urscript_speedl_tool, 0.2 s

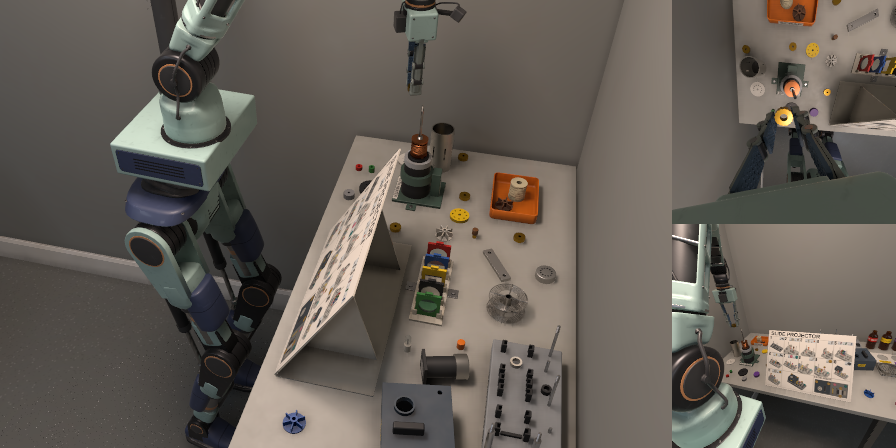R 172 809 1389, 0 100 1, 11 1 -99, 28. Base. Camera 1109, 0 66 75, 100 0 0

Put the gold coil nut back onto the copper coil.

speedl(in_tool([0.058, 0.083, 0.035, 0.02, -0.02, -0.23]), a=5)
rq_move(255)
set_base([0.000, 0.000, 0.00])
